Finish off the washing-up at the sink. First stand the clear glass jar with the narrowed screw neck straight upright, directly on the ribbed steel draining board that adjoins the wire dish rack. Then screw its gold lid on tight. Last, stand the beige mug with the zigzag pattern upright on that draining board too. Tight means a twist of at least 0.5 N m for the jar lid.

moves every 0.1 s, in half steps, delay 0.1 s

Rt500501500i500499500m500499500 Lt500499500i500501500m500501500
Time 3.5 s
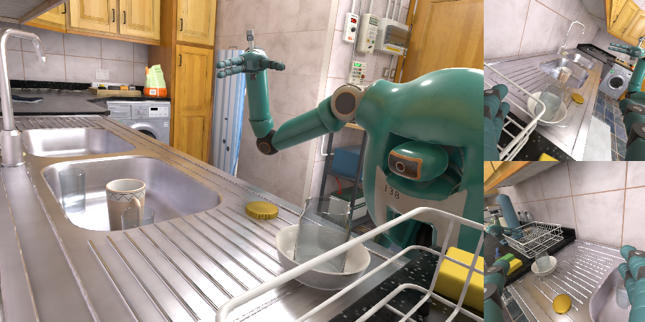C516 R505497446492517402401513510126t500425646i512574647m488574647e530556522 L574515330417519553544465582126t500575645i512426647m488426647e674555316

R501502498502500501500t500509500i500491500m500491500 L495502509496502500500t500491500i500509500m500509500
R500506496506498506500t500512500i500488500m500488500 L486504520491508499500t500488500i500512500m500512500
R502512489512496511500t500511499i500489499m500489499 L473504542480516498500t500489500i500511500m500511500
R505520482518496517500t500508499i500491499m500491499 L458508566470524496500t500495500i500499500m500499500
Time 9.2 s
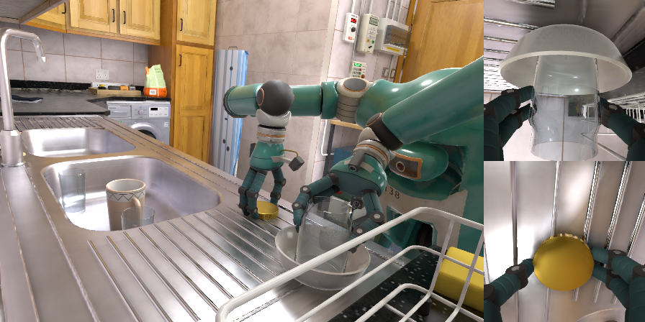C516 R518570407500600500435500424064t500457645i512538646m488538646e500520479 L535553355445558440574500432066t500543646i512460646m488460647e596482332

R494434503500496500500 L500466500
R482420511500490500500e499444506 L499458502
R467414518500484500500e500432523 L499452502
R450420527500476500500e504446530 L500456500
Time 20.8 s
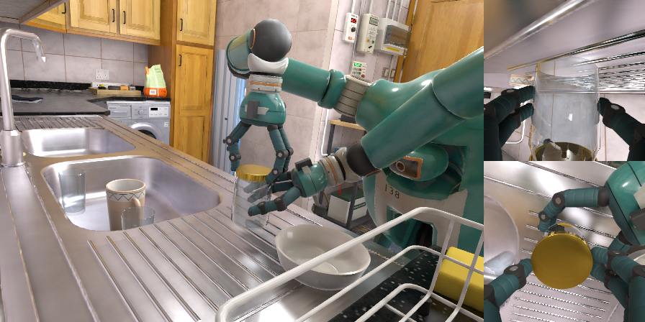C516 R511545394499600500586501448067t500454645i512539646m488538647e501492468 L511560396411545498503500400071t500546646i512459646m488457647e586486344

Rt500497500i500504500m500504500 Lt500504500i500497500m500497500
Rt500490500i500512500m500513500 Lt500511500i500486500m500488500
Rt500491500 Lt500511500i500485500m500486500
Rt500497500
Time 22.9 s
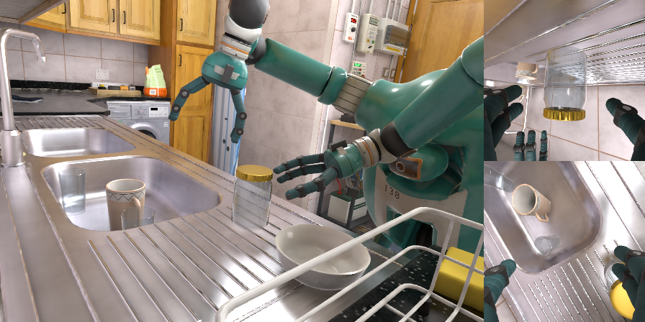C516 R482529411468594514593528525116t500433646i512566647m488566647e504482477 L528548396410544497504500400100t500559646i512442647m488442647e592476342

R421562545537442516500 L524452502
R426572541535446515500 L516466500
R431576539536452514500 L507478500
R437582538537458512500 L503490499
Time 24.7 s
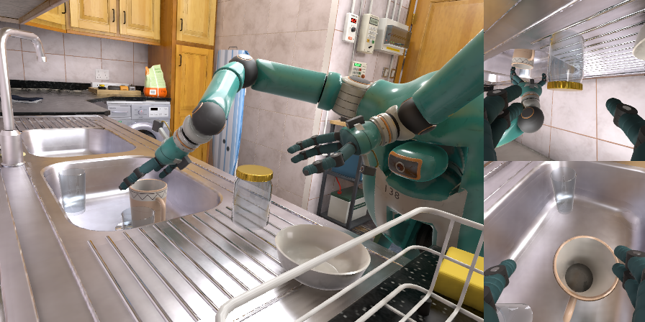C516 R447567431434571526537500593116t500433646i512566647m488566647e501498484 L533538396411545496504500400100t500559646i512442647m488442647e599466341

R551508511
R544534523t500505500i500495500m500495500
R514556529500498500500
R481564528t500504500i500495500m500495500
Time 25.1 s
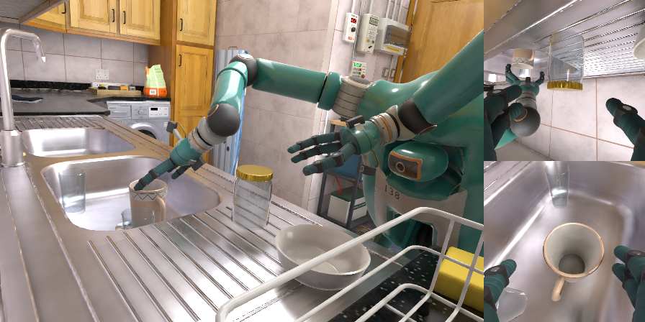C516 R455569433434571526537500593113t500434646i512565647m488565647e501498487 L533538396411545496504500400100t500559646i512442647m488442647e599466341

R461560524t500502500i500497500m500497500
R461546517i500495500m500495500
R470530513t500502500m500495500
R483518506t500503500i500495500m500495500
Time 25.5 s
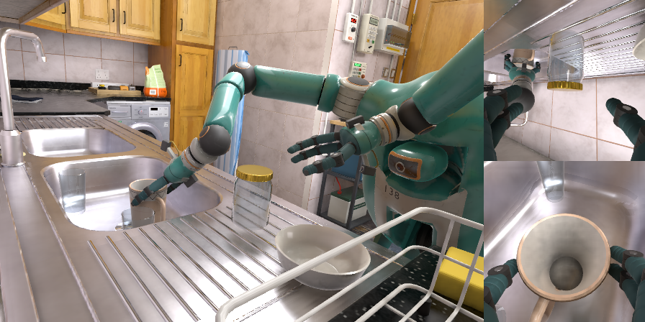C516 R449581439434571526536500593103t500439646i512559647m488559647e501504488 L533538396411545496504500400100t500559646i512442647m488442647e599466341

R493508500t500503500i500495500m500495500
Rt500503500i500495500m500495500
Rt500503500i500495500m500495500
Rt500504500i500495500m500495500
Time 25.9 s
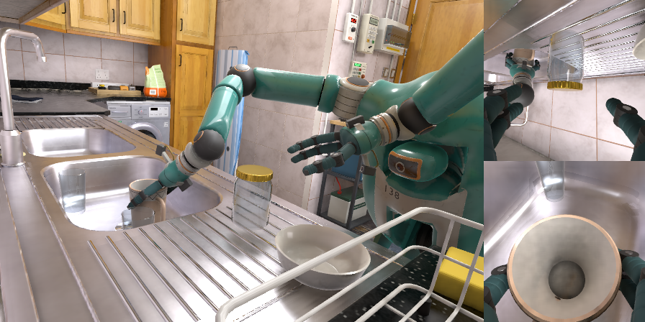C516 R447584439434571525536500593094t500442646i512553647m488553647e500505488 L533538396411545496504500400100t500559646i512442647m488442647e599466341

Rt500504500i500495500m500495500
Rt500504500i500499500m500499500
R500500500t500504500i500501500m500501500
Rt500504500
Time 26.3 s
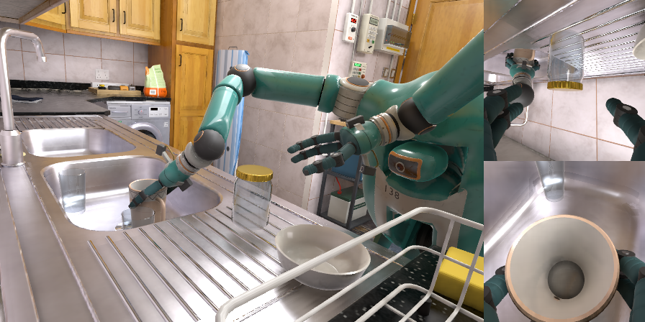C516 R447584439434571525536500593085t500447646i512550647m488549647e501505488 L533538396411545496504500400100t500559646i512442647m488442647e599466341

Rt500499500i500499500m500499500
Rt500508500i500492500m500492500
Rt500518499i500485500m500485500
Rt500525498i500481499m500481499
hold
Rt500526497i500480498m500480498
Rt500525497
hold
R500494500
R500486500
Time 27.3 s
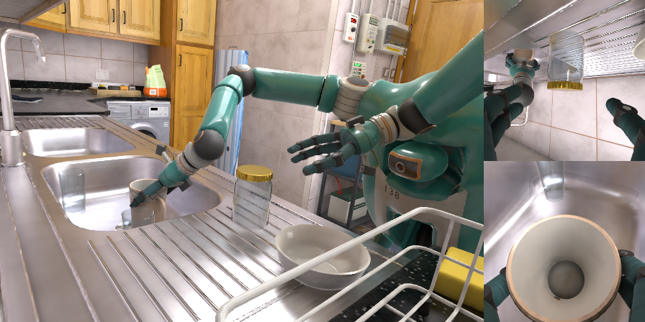C516 R447584439434571525536500593080t500451645i512548647m488548647e501505488 L533538396411545496504500400100t500559646i512442647m488442647e599466341

R500468500
R500450500
R500428500e506466513
R503412499e509458517
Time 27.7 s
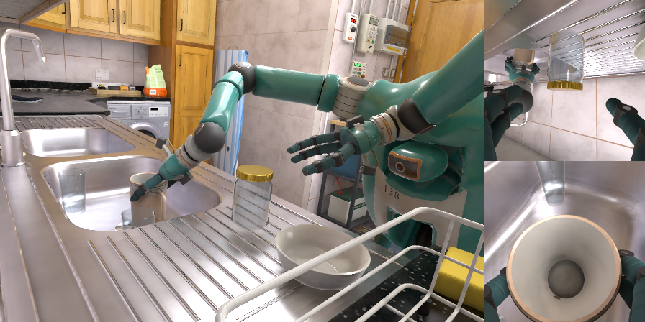C516 R447578439434571525536500593080t500451645i512548647m488548647e501502489 L533538396411545496504500400100t500559646i512442647m488442647e599466341

R503402499e511456518
R502402501
R500408500
R502426501
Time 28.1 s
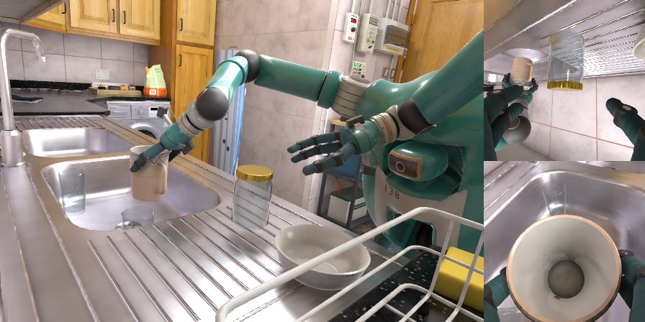C516 R447558439434571525536500593080t500451645i512548647m488548647e503493494 L533538396411544496504500400100t500559646i512442647m488442647e599466341

R501444498
R500464500
R500480500
hold
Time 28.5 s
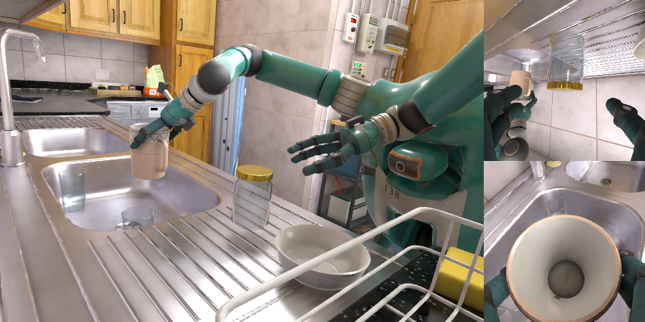C516 R447545439434571525536500593080t500451645i512548647m488548647e505490495 L533538396411545496504500400100t500559646i512442647m488442647e598466341

R500496500
hold
hold
R506498490500498500500
R511498476500492500500
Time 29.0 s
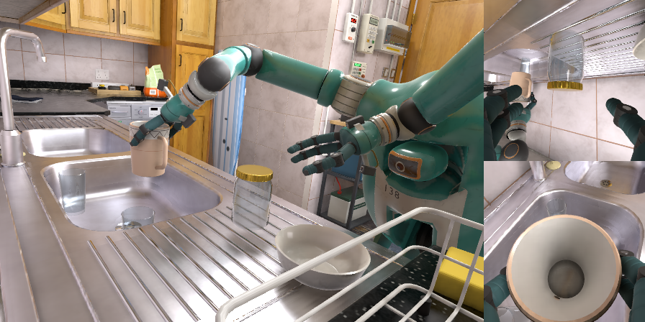C516 R447544439434571525536500593080t500451645i512548647m488548647e505489496 L533538396411545496504500400100t500559646i512442647m488442647e598466341

R521498455500484500500
R531498437500476500500
R540496419500470500500e495490465
R543496409500468500500
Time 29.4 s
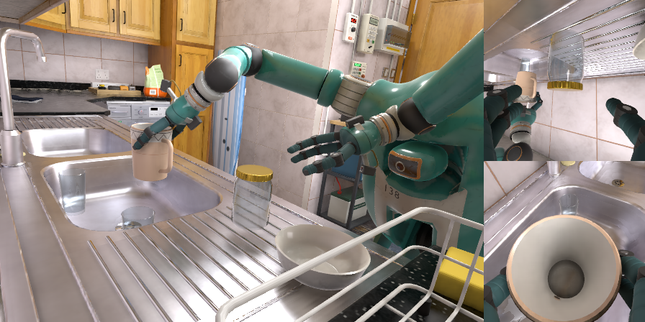C516 R451544430432571518525500597080t500451645i512548647m488548647e504489492 L533538396411545496504500400100t500559646i512442647m488442647e598466341

R545496406501466498500
R547498407503464499500
R545494406500464500500
R545494406500464500500
